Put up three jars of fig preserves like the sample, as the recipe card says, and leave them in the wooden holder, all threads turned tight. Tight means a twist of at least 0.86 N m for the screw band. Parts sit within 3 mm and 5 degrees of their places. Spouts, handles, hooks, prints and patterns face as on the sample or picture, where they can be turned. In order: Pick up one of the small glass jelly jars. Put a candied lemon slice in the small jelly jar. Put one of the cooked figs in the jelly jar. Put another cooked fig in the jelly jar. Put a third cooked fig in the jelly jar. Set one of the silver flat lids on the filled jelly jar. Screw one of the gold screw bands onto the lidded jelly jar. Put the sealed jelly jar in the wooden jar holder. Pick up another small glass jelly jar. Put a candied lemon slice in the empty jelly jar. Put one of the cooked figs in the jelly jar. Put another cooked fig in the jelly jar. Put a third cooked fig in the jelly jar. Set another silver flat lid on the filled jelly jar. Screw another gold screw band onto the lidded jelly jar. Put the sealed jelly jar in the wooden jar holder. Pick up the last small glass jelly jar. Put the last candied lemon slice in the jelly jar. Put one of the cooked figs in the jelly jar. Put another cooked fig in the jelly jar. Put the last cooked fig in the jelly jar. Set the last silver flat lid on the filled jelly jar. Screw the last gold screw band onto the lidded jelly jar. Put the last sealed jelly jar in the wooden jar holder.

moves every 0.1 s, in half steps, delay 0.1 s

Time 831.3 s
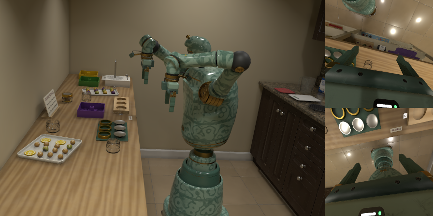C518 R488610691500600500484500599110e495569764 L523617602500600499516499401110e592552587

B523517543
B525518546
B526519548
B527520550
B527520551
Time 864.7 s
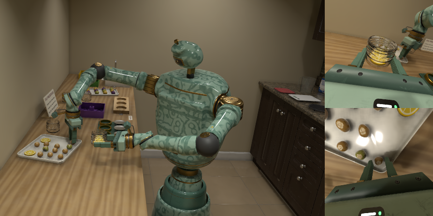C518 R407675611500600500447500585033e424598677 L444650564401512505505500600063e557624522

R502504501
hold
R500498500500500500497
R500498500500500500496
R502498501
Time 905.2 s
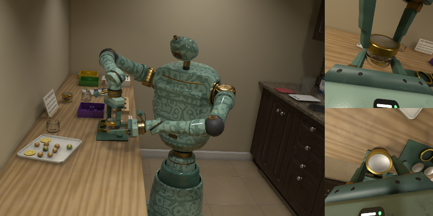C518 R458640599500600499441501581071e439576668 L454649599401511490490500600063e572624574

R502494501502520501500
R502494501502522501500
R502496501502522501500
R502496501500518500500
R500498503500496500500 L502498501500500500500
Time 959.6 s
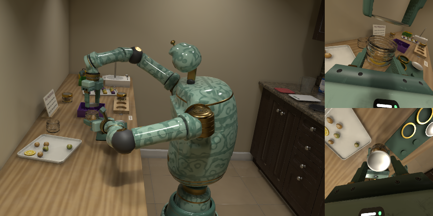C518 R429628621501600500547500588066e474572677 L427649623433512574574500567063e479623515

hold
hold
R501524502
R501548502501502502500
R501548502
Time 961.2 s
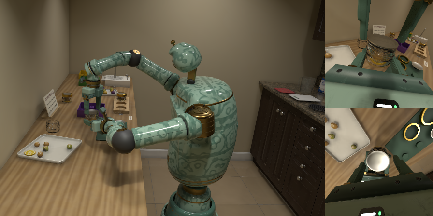C518 R429636623500600500544500590080e472576680 L427649623433512574574500567063e479623515

R510488530500466500500
R509496533500464500500
R509498535500464500500
R511498534500462500500
R512498536502462499500
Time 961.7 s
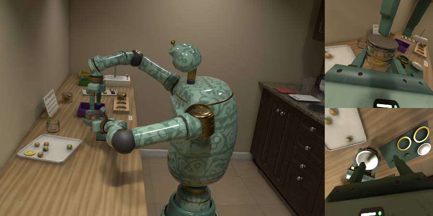C518 R431634631499600500513501599080e474577688 L427649623433512574574500567063e479623515

R511498534502464499500
R509498535500464500500
R511498534499462498500
R511498534501462498500
R511498532502464499500
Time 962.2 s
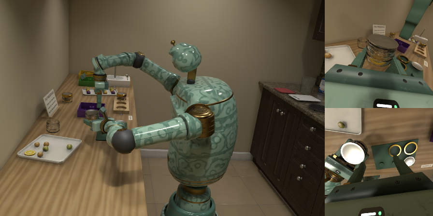C518 R434634641500600500477500597080e477581698 L427649624433512574574500567063e479623515

R511500532500464500500
R509500533500462500500
R509500533500462500500
R510502530500464500500
R510506528502464499500
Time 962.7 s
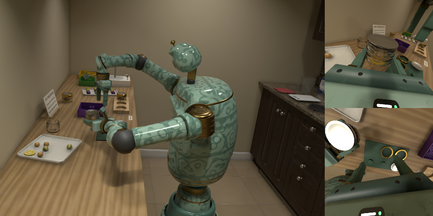C518 R436634650500600500444500583080e480586705 L427649623433512574574500567063e479623515

R509510527502464499500
R509514525500462500500
R506516521500462500500
R507518517500464500500
R506520513500464500500
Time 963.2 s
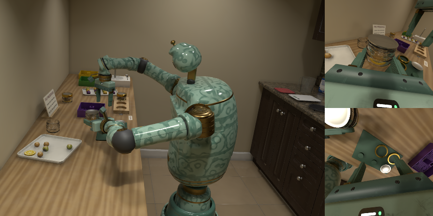C518 R438638656499600500419500559080e483591711 L427649624433512574574500567063e479623515

R505526511500462500500
R503528510502462499500
R503530510502464499500
R504532507500464500500
R503534505500462500500
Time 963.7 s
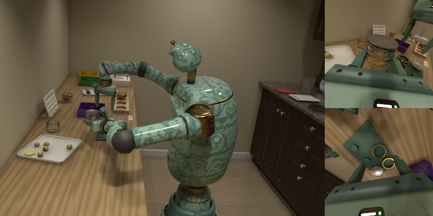C518 R439645659500600500404500527080e484598714 L427649623433512574574500567063e479623515

R503534505500462500500
R504534507500464500500
R504532507500464500500
R503534505500462500500
R502534506500462500500
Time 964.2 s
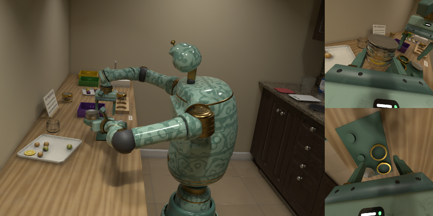C518 R439655661500600500400500491080e485605716 L427649624433512574574500567063e479623515

R502532506500464500500
R503528505500470500500
R503522503500476500500
R502512501500486500500
hold
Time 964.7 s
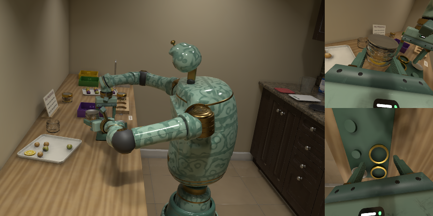C518 R439663662500600500407500463080e486611717 L427649624433512574574500567063e479623515

hold
hold
R502522499
R502546499
R500548500
R500540500
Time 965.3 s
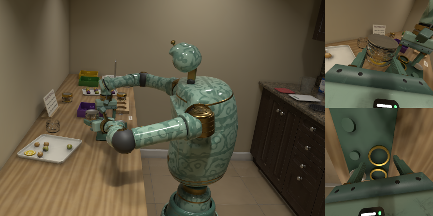C518 R440668662500600500407500463080e486614717 L427649623433512574574500567063e479623515

R502534499
R502528499
R502516499
R502504499
hold
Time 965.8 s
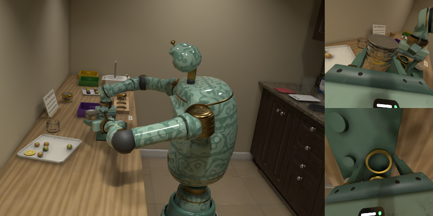C518 R440677662500600500407500463080e487619716 L427649624433512574574500567063e479623515

R500498500500500500460
R500498500500500500460
R502498499500500500460
R502498499500500500490
R502498501500500500490
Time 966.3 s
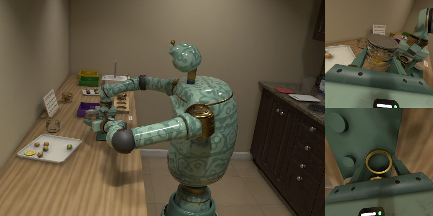C518 R440676662500600500407500463071e487619716 L427649623433512574574500567063e479623515

R500498500500500500490
hold
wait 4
R502472499
R501444498
R499422490
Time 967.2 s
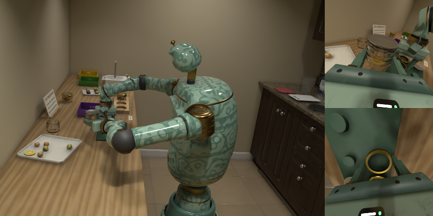C518 R439674662500600500407500463071e486618717 L427649624433512574574500567063e479623515

R496412478500502500500
R490408463500504500500
R487412452500504500500
R487416441
R486420438500502500500
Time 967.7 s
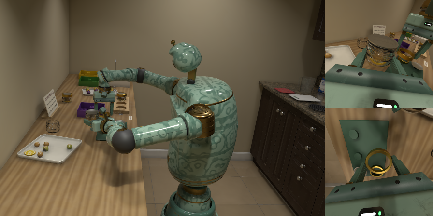C518 R437651655500600500406500465071e481606711 L427649624433512574574500567063e479623515

R483422434500504500500
R483428428
R481446420500502500500
R479462412501504502500
R480478418
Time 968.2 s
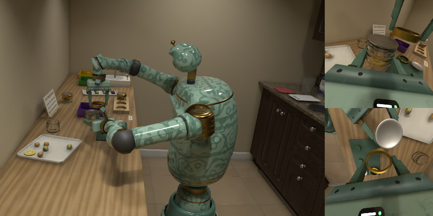C518 R433632636501600501406501467071e472592694 L427649624433512574574500567063e479623515

R484492432498502501500
R490498463
R497500490
hold
hold
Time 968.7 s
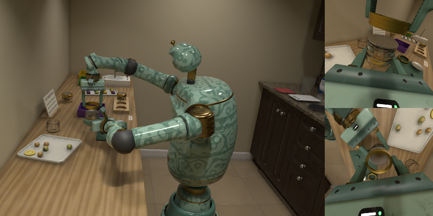C518 R429629622500600500405500469071e467589681 L427649623433512574574500567063e479623515

R501516498
R501532498
R502532499
R502524501
hold
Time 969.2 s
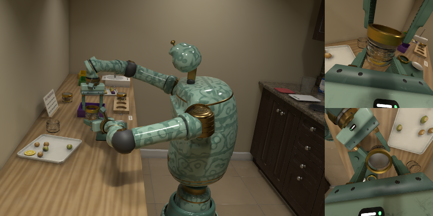C518 R429635622500600500405500469071e467592681 L427649623433512574574500567063e479623515

R502502499
hold
hold
R500506500
R502510499501506502500
R502508501501530502500
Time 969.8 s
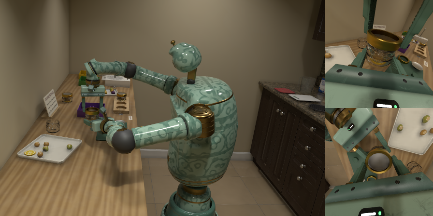C518 R429637622500600500405500469071e466594682 L427649623433512574574500567063e479623515

R502500501501560502500
R500500500501584502500
R500500500501596502500
R500500500501602502500
R500498500499604502500
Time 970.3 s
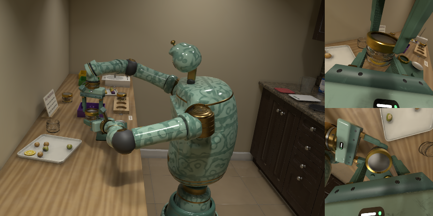C518 R429638622500600500404500528071e468589682 L427649623433511574574500567063e479624515

R502498499499604502500
R502498501501602502500
R502498499501602502500
R500498500501602502500
R500498500501604502500
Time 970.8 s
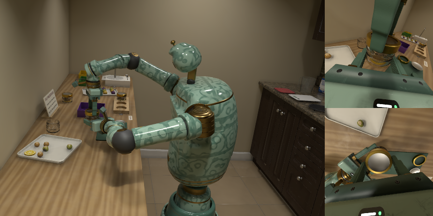C518 R429638622500600499469501595071e470580681 L427649624433511574574500567063e479624515

R501498502501604502500
R501498502501602502500e507478488
R500498500500602500500e502492493
R500498500500592500500
R500496500501574502517
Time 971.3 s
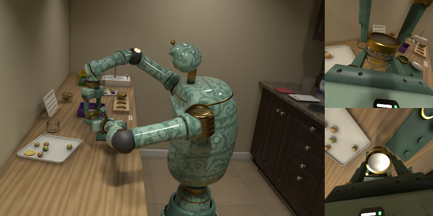C518 R429638621500600500561500579071e473573678 L427649624433512574574500567063e478623515

R502496501501542502500
R502498499500514500500
hold
R502500499502494499500
R502498499500468500500
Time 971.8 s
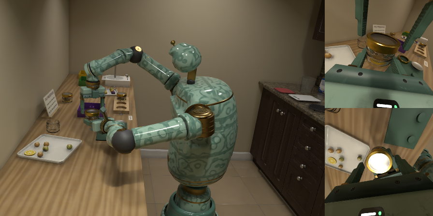C518 R429638621500600500585500552088e474571676 L427649623433512574574500567063e479623515

R502498499500438500500
R502500501500416500500
R502500499500402500500
R502500499500396500500
R502500499502396499500
